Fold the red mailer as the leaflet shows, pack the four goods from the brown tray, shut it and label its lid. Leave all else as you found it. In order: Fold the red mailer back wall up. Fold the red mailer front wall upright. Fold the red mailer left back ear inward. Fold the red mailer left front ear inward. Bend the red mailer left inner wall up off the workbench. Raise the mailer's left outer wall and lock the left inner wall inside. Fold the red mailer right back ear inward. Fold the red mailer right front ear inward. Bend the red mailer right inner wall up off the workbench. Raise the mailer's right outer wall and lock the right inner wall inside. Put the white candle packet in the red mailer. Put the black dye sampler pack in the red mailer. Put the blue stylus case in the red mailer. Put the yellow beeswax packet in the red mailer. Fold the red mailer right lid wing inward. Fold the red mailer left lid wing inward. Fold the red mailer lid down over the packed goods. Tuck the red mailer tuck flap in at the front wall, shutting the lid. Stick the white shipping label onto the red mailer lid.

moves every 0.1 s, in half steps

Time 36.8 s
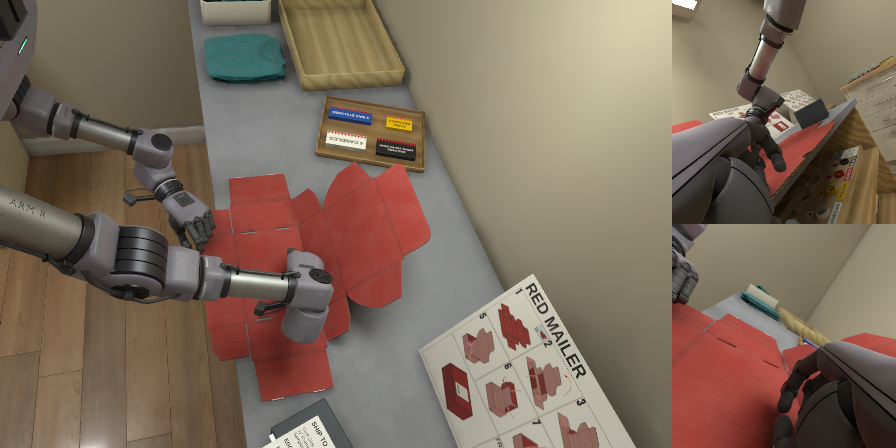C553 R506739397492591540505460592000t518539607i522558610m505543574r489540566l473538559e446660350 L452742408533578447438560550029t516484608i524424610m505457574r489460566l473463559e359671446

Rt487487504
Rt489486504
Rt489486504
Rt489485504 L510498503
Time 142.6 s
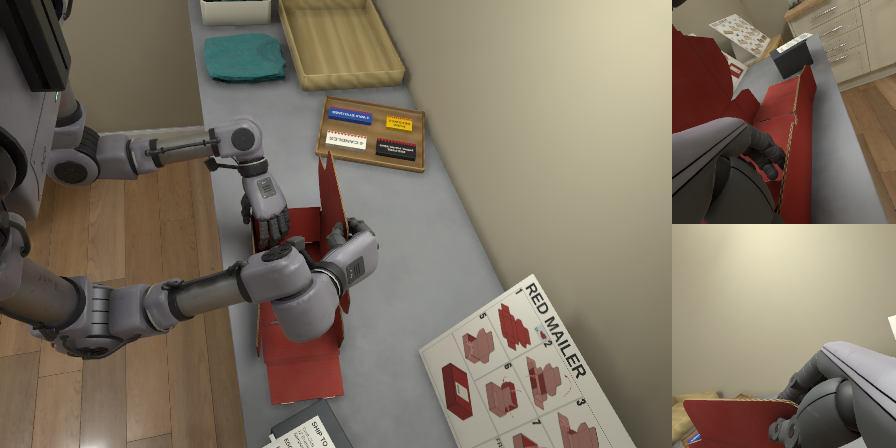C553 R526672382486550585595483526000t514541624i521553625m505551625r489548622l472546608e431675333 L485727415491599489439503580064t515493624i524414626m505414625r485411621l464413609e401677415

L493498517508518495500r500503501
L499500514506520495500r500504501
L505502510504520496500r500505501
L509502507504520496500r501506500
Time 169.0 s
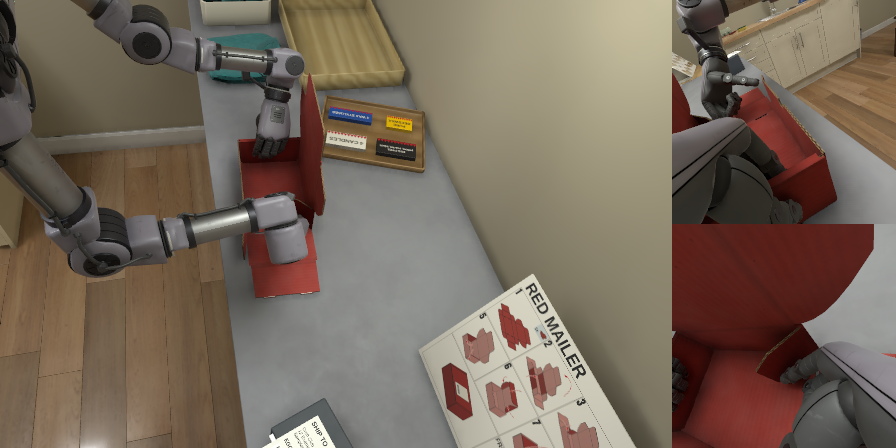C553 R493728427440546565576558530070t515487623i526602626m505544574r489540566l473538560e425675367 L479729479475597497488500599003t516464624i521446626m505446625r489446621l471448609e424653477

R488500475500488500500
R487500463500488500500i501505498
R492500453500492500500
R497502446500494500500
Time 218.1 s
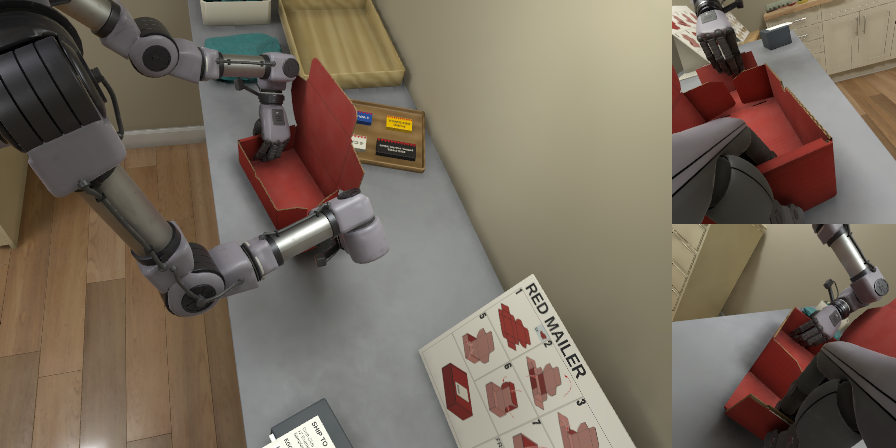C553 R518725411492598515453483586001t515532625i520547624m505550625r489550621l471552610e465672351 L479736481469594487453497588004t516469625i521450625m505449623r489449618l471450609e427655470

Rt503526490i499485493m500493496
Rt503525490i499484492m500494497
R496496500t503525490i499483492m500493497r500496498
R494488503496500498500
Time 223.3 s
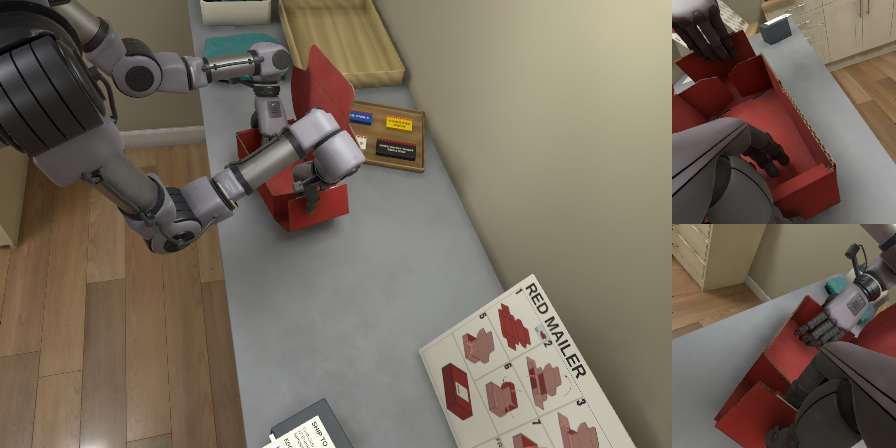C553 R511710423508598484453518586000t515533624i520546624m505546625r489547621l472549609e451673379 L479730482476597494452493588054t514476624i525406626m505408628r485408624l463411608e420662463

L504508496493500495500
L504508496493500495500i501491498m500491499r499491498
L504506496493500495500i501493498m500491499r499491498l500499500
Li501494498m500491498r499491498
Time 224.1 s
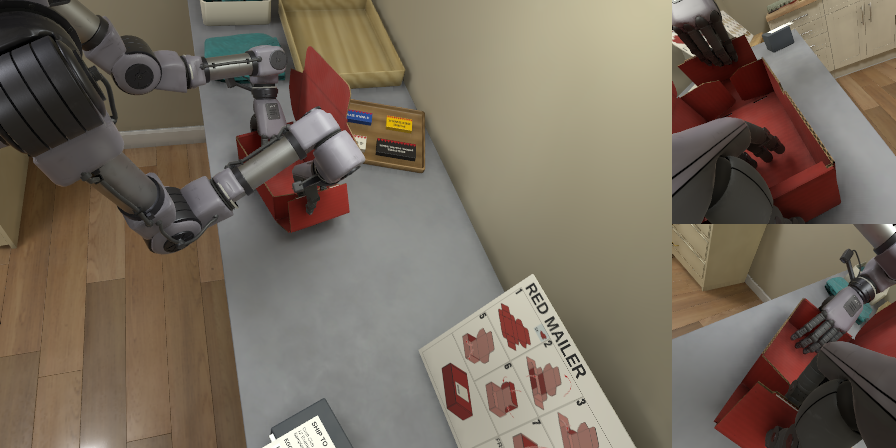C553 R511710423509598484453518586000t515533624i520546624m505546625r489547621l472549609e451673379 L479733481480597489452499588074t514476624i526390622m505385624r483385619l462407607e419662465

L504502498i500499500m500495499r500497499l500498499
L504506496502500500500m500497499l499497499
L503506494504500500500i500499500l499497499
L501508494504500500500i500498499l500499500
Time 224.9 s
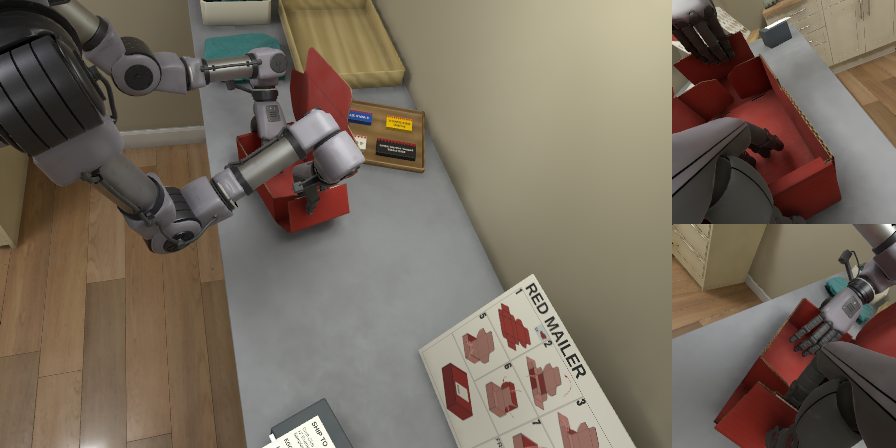C553 R511711423509598484453518586000t515533624i520546624m505546625r489547621l472549609e451673379 L479734481481598492453498588078t514476624i527386621m505380622r483382618l461400604e419662464

L503518492508498503500i500497499l500499500
L501514492l500502501
L499514494506500503500
Rt504525490m500494496 L499514494
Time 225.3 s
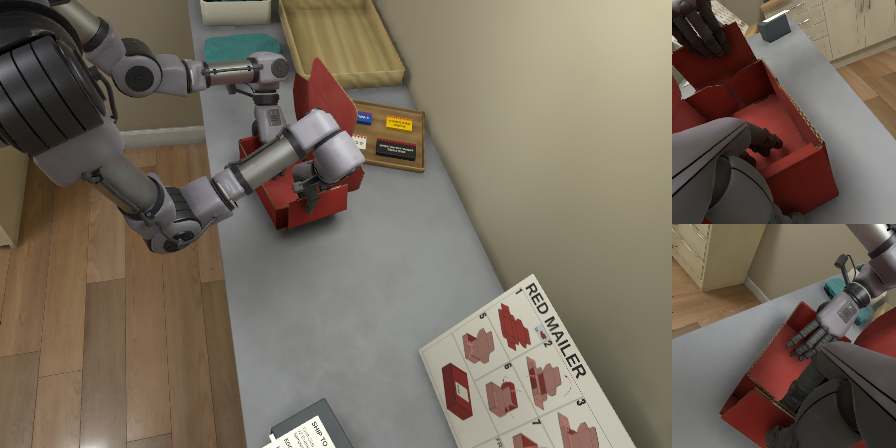C553 R511710424508598485453517586000t515534624i520546624m505546625r489547621l472547609e451673379 L480736480480598495452495588078t514473624i527383619m505377622r483382618l461401604e420662462

L497512494506498503500
L498512496
Lt500499500
hold
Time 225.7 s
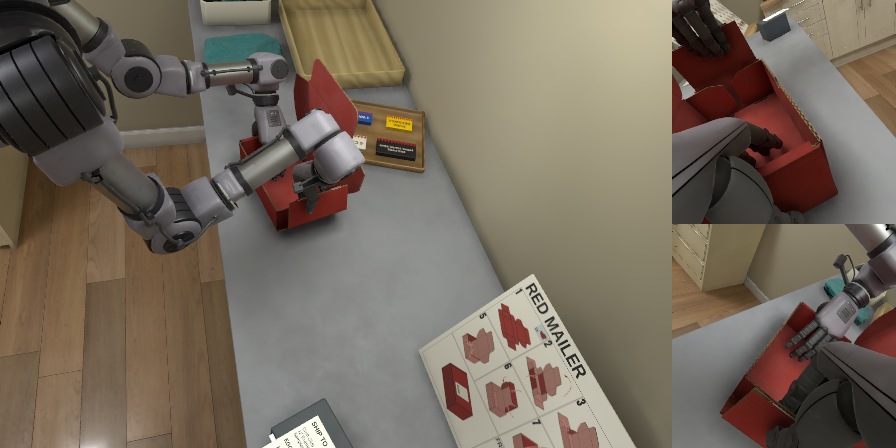C553 R511711424508599485453517587000t515534624i520546624m505546625r489547621l472547609e451673379 L480736480481598495452495588077t514472624i527383619m505377622r483382618l461402605e419662462

R500496500
R495494508
R491490517 L498514496
R490490521 L498516496
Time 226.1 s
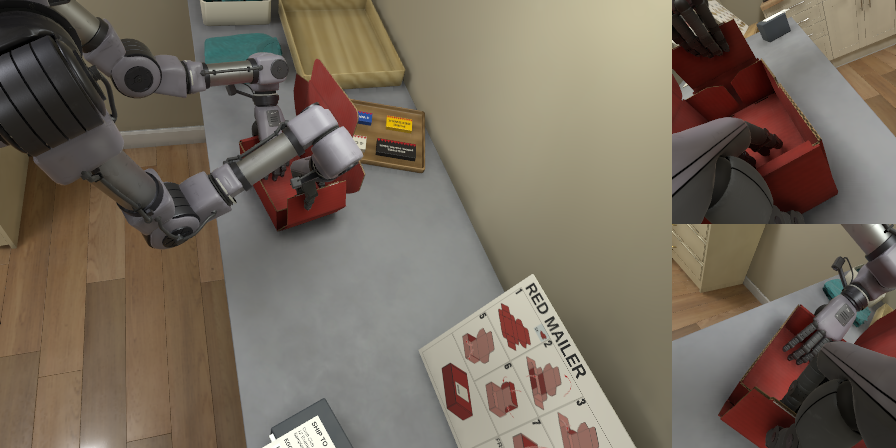C553 R510709426508599485453517586000t515534624i520546624m505546625r489547621l472547609e450673381 L480736480481598495453495588078t514472624i527383619m505377621r483382618l461402605e419662462

R490490521 L498516496
R493494513500502500500
L498516496
R500498498
hold
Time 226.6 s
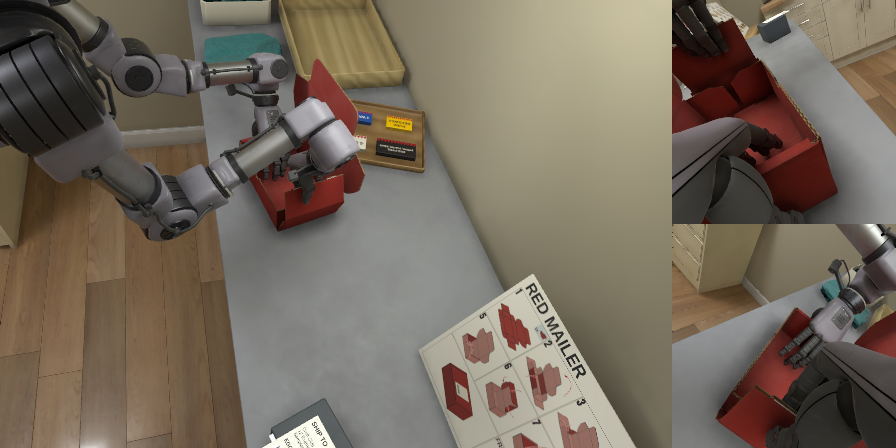C553 R509709429508598485453517587000t515534624i520546624m505546625r489547621l472547609e448672384 L480737480482598494453496588077t514472624i527383619m505376621r483382618l461402605e419662463

R502500496t503519493i499488494m500495497
R509506485506500503500t501507498i500496498m500498499r500499500
R515510471513500507500t500499500i500501500m500501500r500501500l500501500
R519512464517500509500
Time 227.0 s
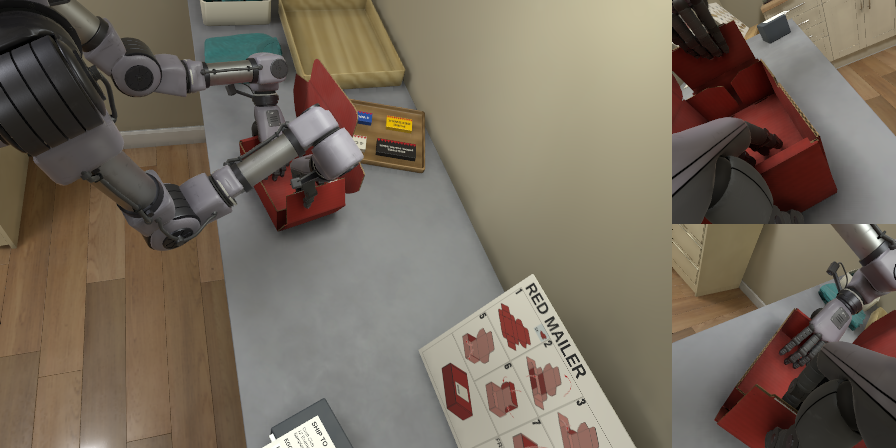C553 R510710426506599489453512587000t515532624i520547624m505547625r489547621l472548609e451673378 L480737480482598494453496588077t514472624i527383619m505376621r483382618l461402605e419662463

R517512466517500511500m500501500r500501500l500501500
R515512469517500511500t500500499i500501501m500501500r500502500l500502500
R513512471517500511500t500498500i500503501m500503500r500504500l499503500 Lm500504502
R510510475517500509500t500494500i501509501m500509500r499508500l499506500
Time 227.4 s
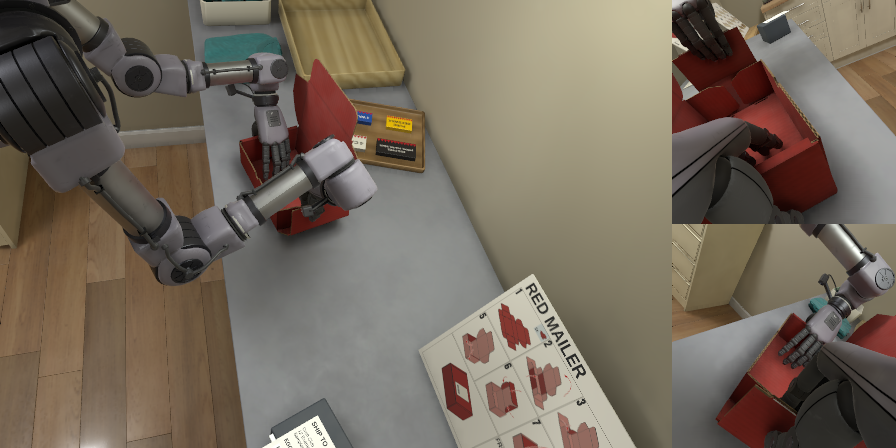C553 R513713420498600502452497588003t515531624i521549625m505549625r489550621l471550609e458674363 L480737480482598494453496588077t514472624i527383619m505376621r483382618l461402605e419662463

R508508479517502509500t500492501i501515501m500515501r499510500l497514501
R507508483517502509500t500491500i501512499m500516500r499512500l497516501
R505508488519500510500t500491500i501515500m500514500r499514500 Lr500501500
R501506492519500510500t500490500i501514500m500513500r499516501l498512500 Lm500502502
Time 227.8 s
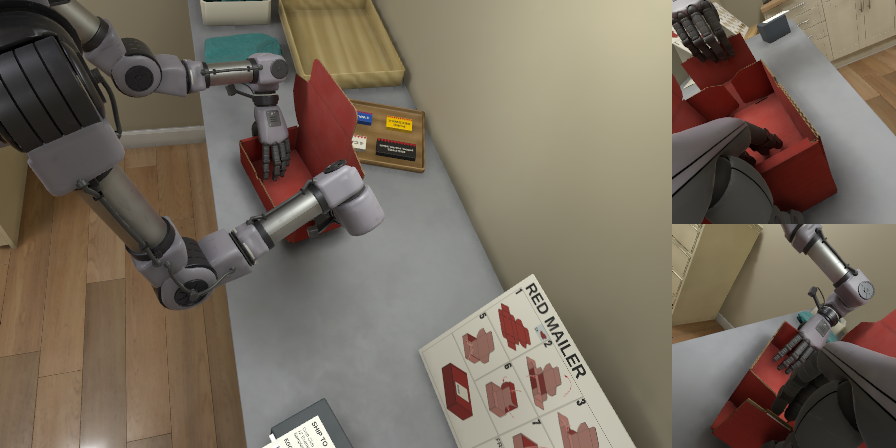C553 R514714417493599513454485587026t515522624i522562625m505564625r488561621l468564610e462673353 L480737480482598495453496588077t514472624i527383619m505376621r483382618l461402605e419662463

R499504494517500509500t500489500i501514500m500512500r499514501l498510500 Lr500502500
R499504494517500509500t500489500i501512500m500511500r499513500l497513500
R499504492519500510500t500489500i501511500m500511500r499512500l497513499 Lr500500501
R497504492519500510500t500489500i501511500m500511500r499512500l498510500 Lr500502502
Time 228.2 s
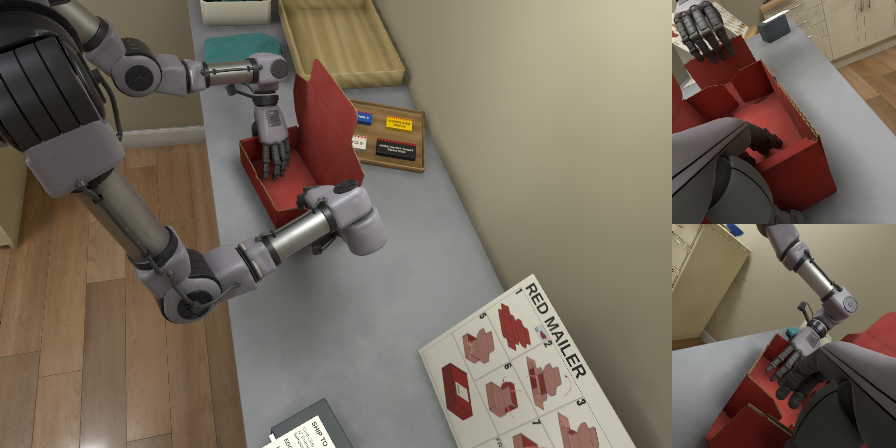C553 R514715417486595527455470584055t515509624i523579625m505579625r486579622l465579610e464671347 L480737481482598495453496588077t514472624i527383619m505375621r483383617l461402605e419662463

R497504492517500511500t500489500i501511500m500511500r499511500l498508499 Lm500502501r500503502
R495504494517500511500t500488500i501511500m500511500r499511500l499507498 Lr500503502
R495506494519500508500t500489499i501511500m500511500r499510500l498509496
R495506494517500509500t500492498m500511500r499510500l498508497
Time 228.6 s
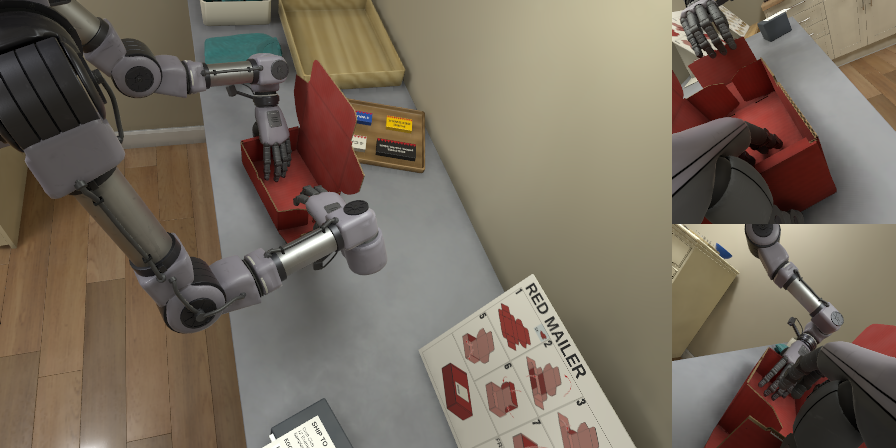C553 R513715416479589539458455579084t515494625i525593625m505593625r485594622l463588609e466670343 L481737480482598495452496588078t514472624i527383619m505374620r483381617l461402605e419662462

R495506494515500509500i501508500m500511500r499510500l498511495
R497506494517500509500r499508500l498507497
R495506494517500509500i501505499l498507496
R495506494515500509500 L494512497505500508500m500504502
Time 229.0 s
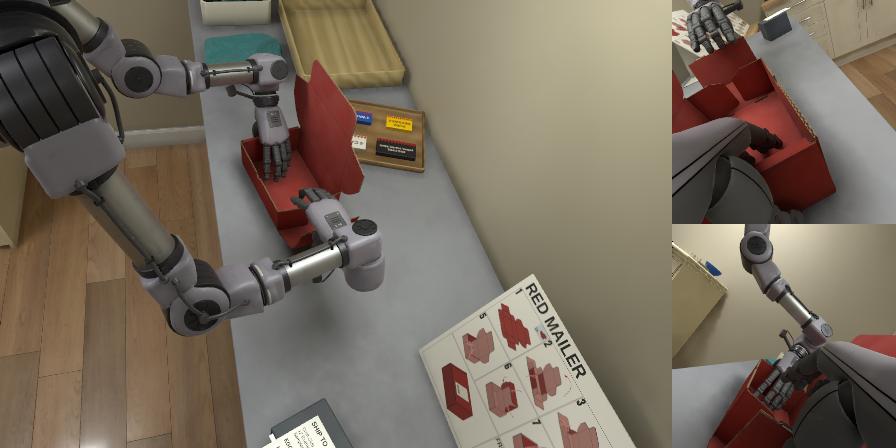C553 R512716416473582550461443572096t515488623i526603625m505606625r484606622l461598606e468669342 L481737480482598495452496588078t514471624i527383619m505373620r483380617l461402605e419663462

R495508494515500509500 Lr500503502
R497508494515500509500 Lm500503502
R497506494513500509500
R498504496508500505500 Lm500503502
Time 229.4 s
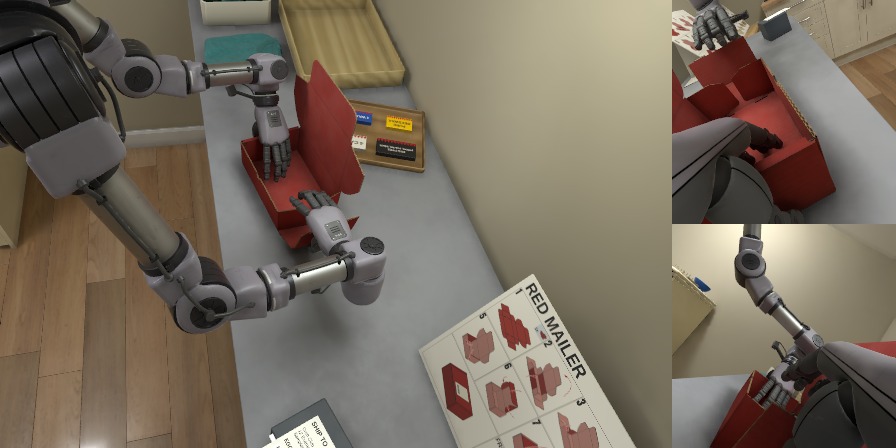C553 R511718415467573560466431564096t515488623i526605624m505606625r484607622l461599605e471668343 L481737480482598495452496588078t514471624i527383619m505373620r483380617l461402605e419662462

Lr500504502
Lr500503501
hold
Lm500502501
hold
hold
hold
hold
Lm500502501
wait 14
Lm500501501
hold
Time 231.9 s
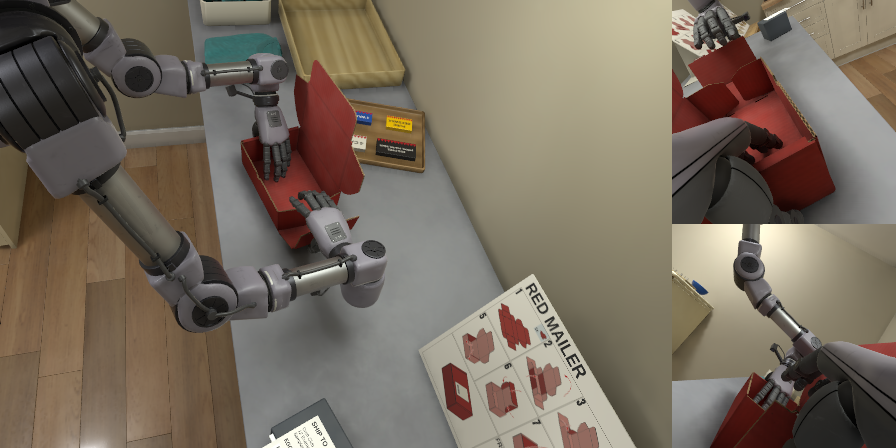C553 R511718415467572561466430563096t515488623i526605624m505606625r484607622l461600604e471668343 L481737480482598495452495588078t514471624i527383619m505372619r482379617l461402605e419662462

hold
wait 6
R498514498504500504500
R498530496510500505500
R498534498515500507500
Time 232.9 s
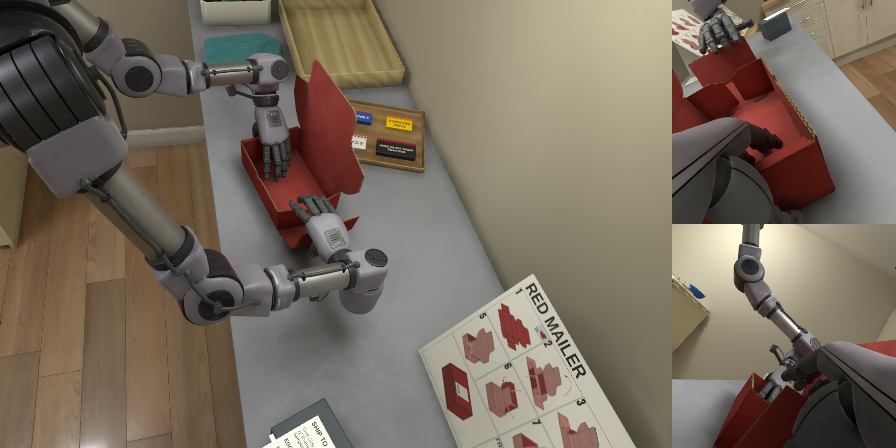C553 R511722415465567565468426559096t515488623i526605624m505606625r484607622l461600604e473667345 L481737480482598495452495588079t514471624i527383619m505372619r482379617l461402605e419662462

R494528501515502509500
R489514511513502507500
R486500519510500505500 Lm499500500r501504502
R488486521508498505500
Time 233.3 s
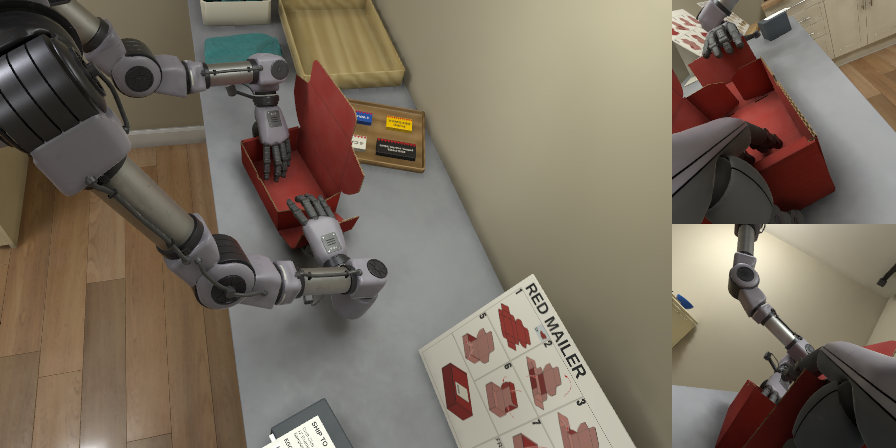C553 R508723419462559572472419552096t515488623i526605624m505606625r484607622l461600604e477666352 L481737480482598495452495588079t514471624i527383619m505372619r482379616l461402605e419662462

R491478515507500505500 Lr501504502
R493474511506500503500 Lr501504502
R491472513 Lr501504502
R489474515502500502500 Lr501504502
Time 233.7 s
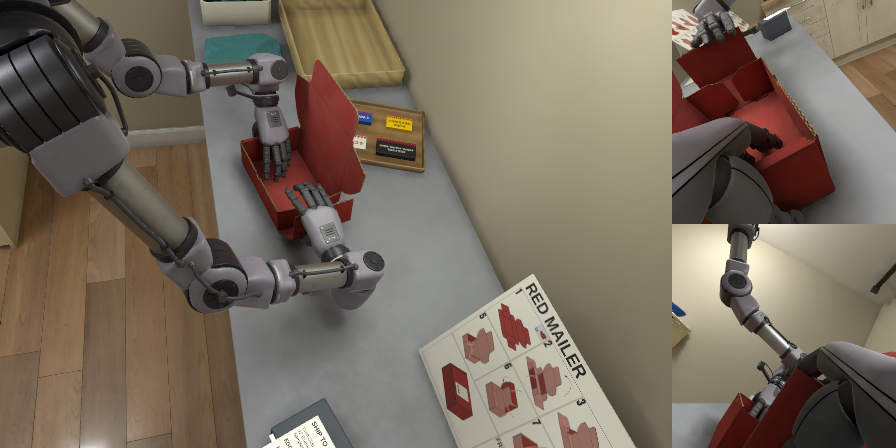C553 R507717422461555574474417549096t515487622i526605624m505606625r484607622l461601604e474668351 L481737480482598495452495588079t514471624i527383619m505372619r482379616l461402605e419662462

R489476517502500502500 Lr501504502
R488480519t501501500 Lr501504502
R486482523
R484488525t501502500
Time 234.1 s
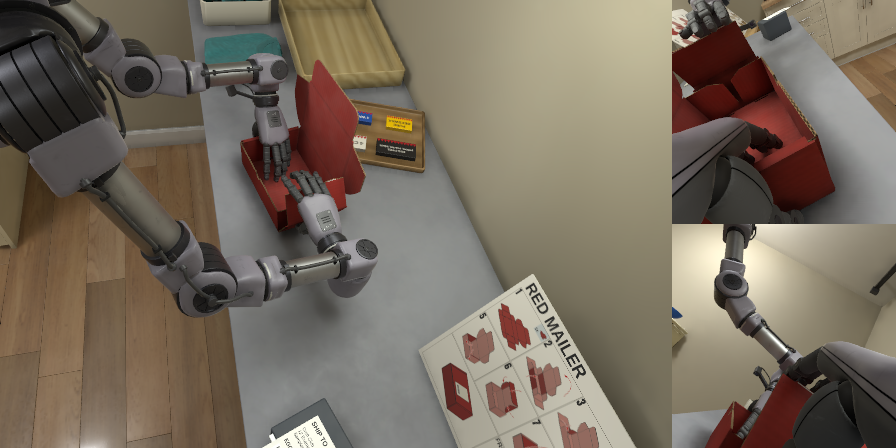C553 R505713426461555574474416548096t515487622i526605624m505606625r484607622l461601604e470669350 L481737480482598495452495588079t514471624i527383619m505372619r482379616l461402605e419662462

R482492528500500500500
R483494530496500498500t501503501
R484496527496500498500t501505502
R489500517498502498500 Lr501503502
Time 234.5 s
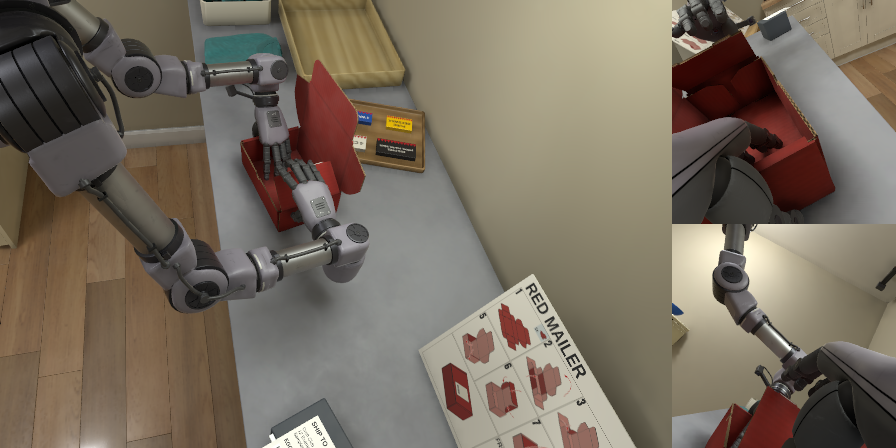C553 R501712433461557573473418550096t515488622i526605624m505606625r484607622l461601604e466671352 L481737480482598496452495588079t514471624i527383619m505372619r482379616l461402605e419662462

hold
R498500498500500500500t500503500 Lr501504502
Lm499500500
Lm499500500
Rt501503501
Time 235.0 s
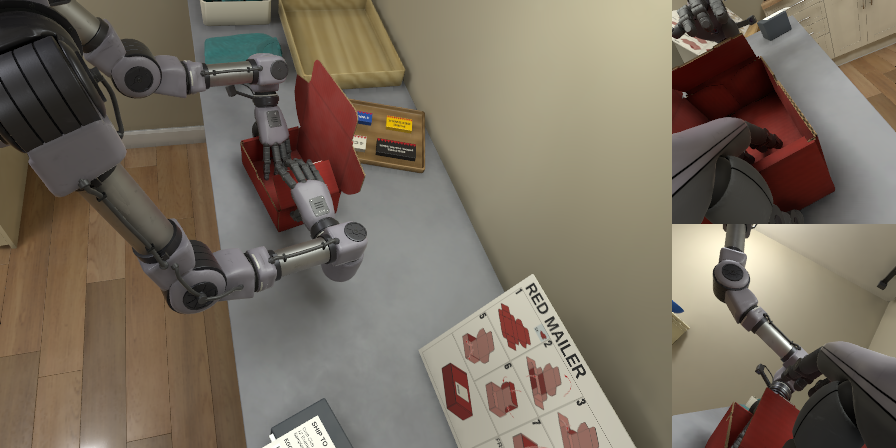C553 R501712433462557573473418551096t515489623i526605624m505606625r484607622l461601604e465672352 L481737480482598496452495588079t514471624i527383619m505372619r482379616l461402605e419663462

Lm499500500
Lm499500500r501503502
Lm499501500r501504502
hold
Lm499501501r501504502
Lr500500501
Lr500500501
Lr500501500
hold
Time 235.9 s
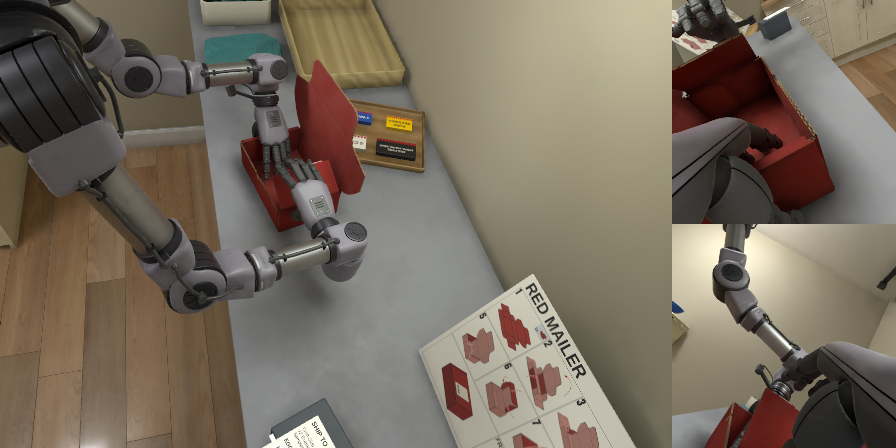C553 R501712433462557572473418551096t516489623i526605624m505606625r484607622l461601604e465671352 L481737481482598496452495588079t514471624i527383619m505371619r482378616l461402605e419663462

hold
Lr500501501
hold
Rt500503500
hold
hold
Rt500503501
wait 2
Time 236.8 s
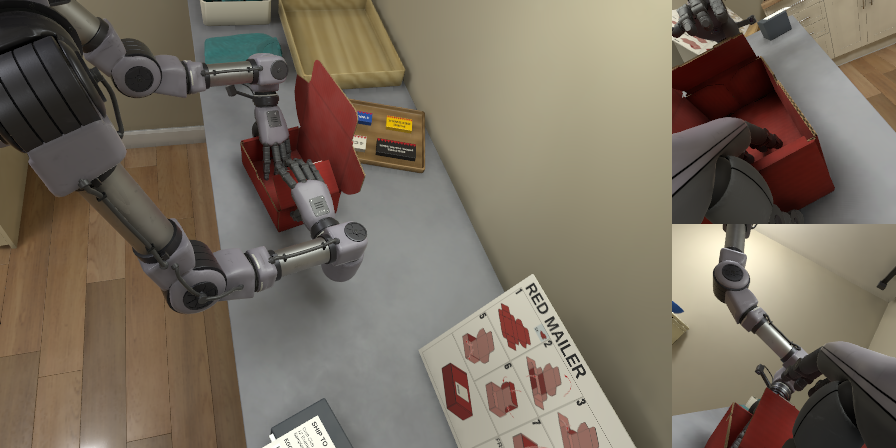C553 R501712433462557573473418551096t515490622i526605624m505606625r484607622l461601604e465671352 L481737481482598496452495587079t514471624i527383619m505371619r482378616l461402605e419662462

hold
hold
hold
R498502500t500503501
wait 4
R500502498t500507502i500499500m500499500r500498500l500499501
R500502496500500500500t500506502i500496501m500495500r500495500l501496502
R500504496t500505501i500495501
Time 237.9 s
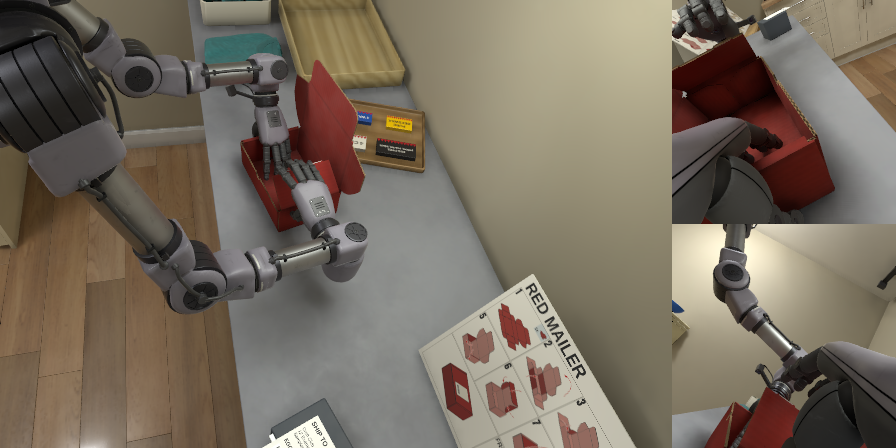C553 R501712433462558572473418551096t515491624i526604625m505606625r484605622l461600604e465671352 L481737481482598495452495587079t514471624i527383619m505371619r482378616l461402605e419662462

R500506496498500500500t500503501i499493501m500495500r500496500l500498501
R500506496t500502500m500495500r500496500l500499501
R500508498498500498500i500496500m500495500r500496500l500499501
R500508498496500496500i500497499m500495500r500496500l501497502
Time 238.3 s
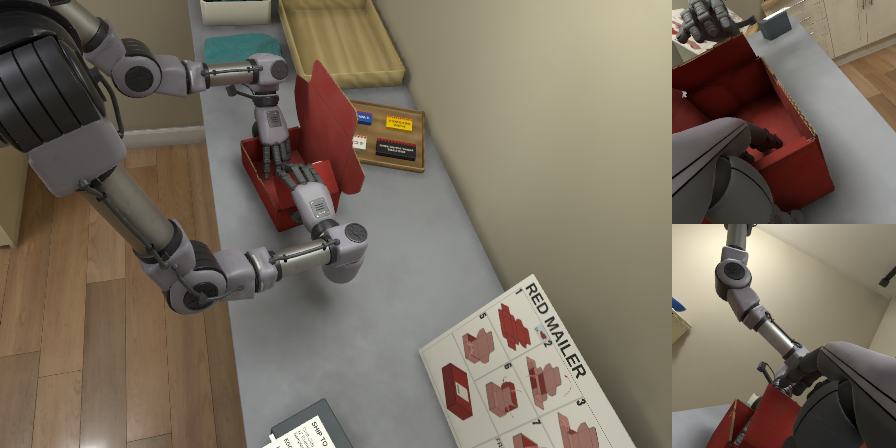C553 R501713432462559571472419552088t515494624i525596626m505598625r485599622l462596606e465671352 L481737481482598495452495588079t514471624i527383619m505371619r482378616l461402605e419662462

R500508498494500497500i500497499m500495500r500496500l501496502
R498508500488500495500i500496500m500495500r500496500
R496510504481500492500i499494500m500499500r500496500l501496502
R493512507475500486500i499494500r500496500l501496501 Lm500501500
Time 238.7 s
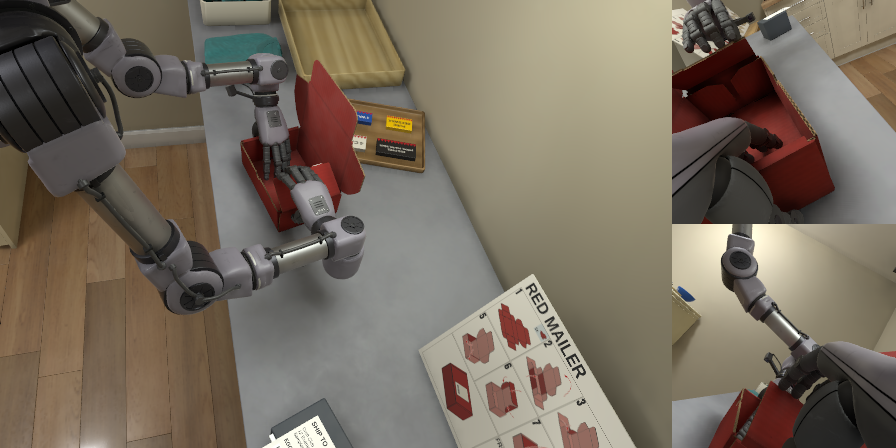C553 R502715432465565567470424558084t515493624i525592625m505594625r485595622l462593608e464672352 L481737481482598495452495588079t514471624i527383619m505371619r482378616l461402605e419662462

R493512509471500485500i499494500m500501500r500496500l501495501
R495510507468500483500i499494500r500496500l501496500
R496512504468500483500i499494500r500496500l500498499
R496514504468500483500i499494500r500496500l500500499
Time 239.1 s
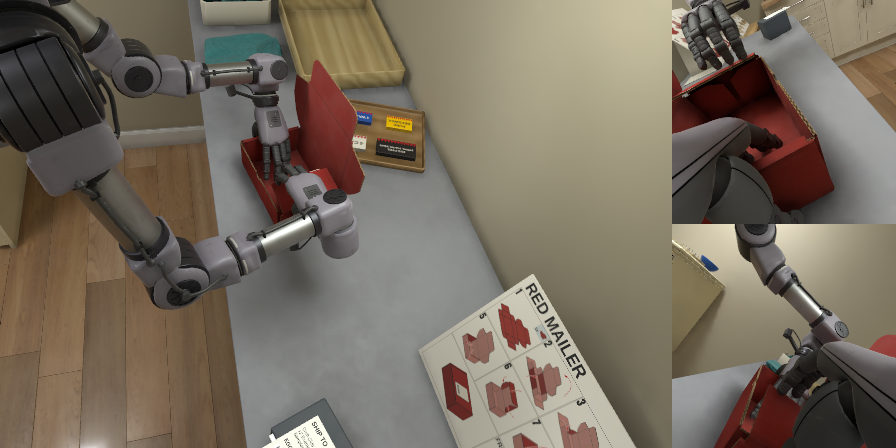C553 R501718434475584548461446574080t515494624i524584625m505595625r485589622l464583611e457674355 L480737481482598496452495587079t514471624i527383619m505371618r482378616l461402605e419662462

R496512504468500483500i499495500r500496500
R496512504468500483500i499495500r500495500l500498499
R498516502468500483500i500495500r500495500l501496500
R498518502468500483500i500495500r500495500l501496500
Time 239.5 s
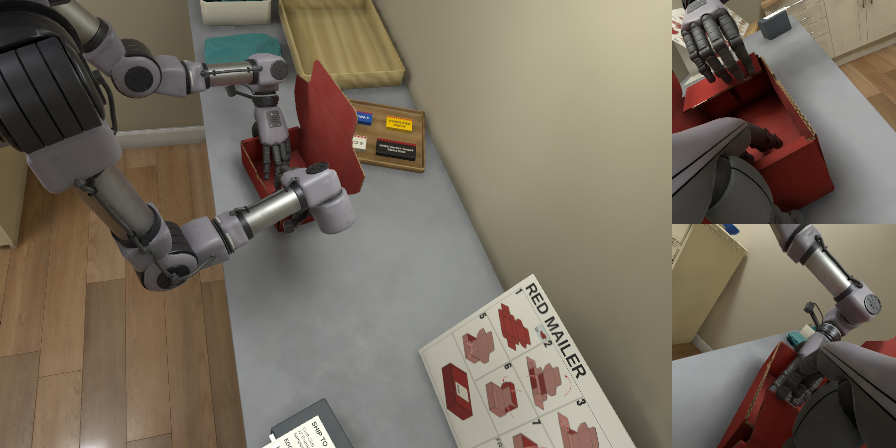C553 R500722434486595527456470584077t515494624i523579625m505595625r486583622l465581609e451676364 L480737481482598496452495587079t514471624i527383619m505371618r482378616l461402605e419663462

R498518500471500485500i500495500r500495500l501495500 Lm500501500
R500518498475500486500i500495500r500495500
R501522494481500490500r500495500l501496500
R501530490483500491500i500495500r500495500l501495500 Lr500501500
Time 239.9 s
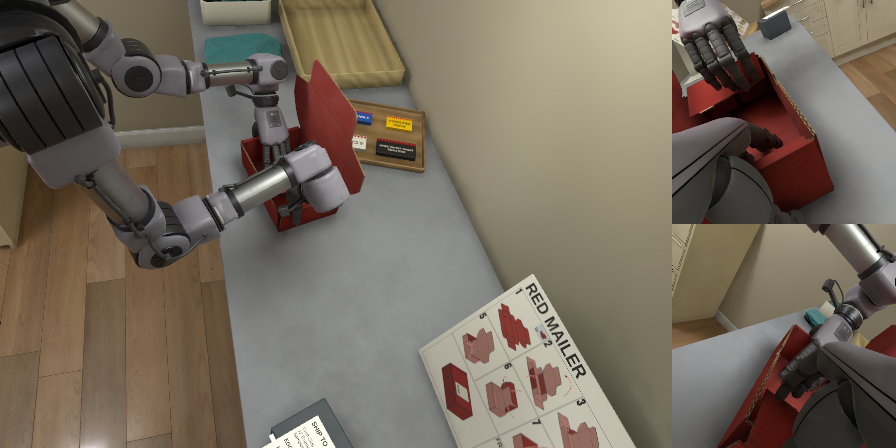C553 R501723434494599512454487588077t515494624i523578625m505595625r486578622l466576609e447675373 L480737481482598496452495587079t514471624i527383619m505371618r482378616l461402605e419662462

R503536488485500493500i500495500r500495500l501495500
R503542486485502493500i500496500r501494500l501495500
R502548482485502493500i500496501l501495500 Lr500501501
R504554480485504491500t500502500i500500501r500498500l500500501
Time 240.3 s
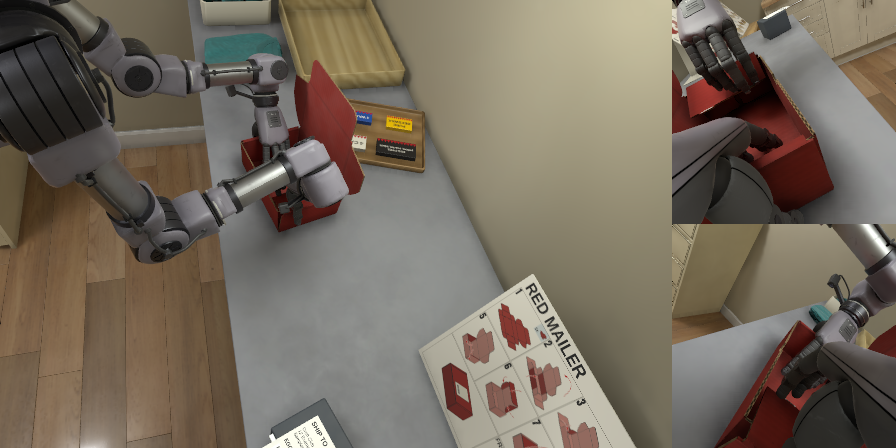C553 R501724435497600508452491587078t515494624i523580625m505595625r487577621l467570609e446675375 L480737481482598496452495587079t514471624i527383619m505371617r482377615l461402605e419662462

R504554476484504495500t500518502i499493500m500495500r500505501l497513500
R506556473482504498500t501532501i499485499m500491500l497513500
R504556472t501529500i498481499r500499501l498508499
R502548472i498475498m500495500
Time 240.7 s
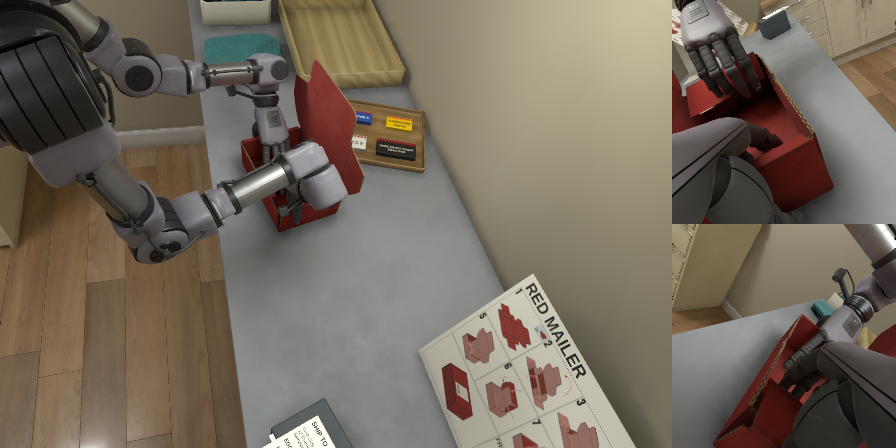C553 R502726434500600507452493588067t515508626i524589625m505590625r486584618l465581610e446675374 L480737481482598496452495588079t514471624i527383619m505370617r482376615l461402605e419662462

R502548472t501521499i498474498m500494500r500495504
R503548470t501522498i498473498
Rt501523498
hold
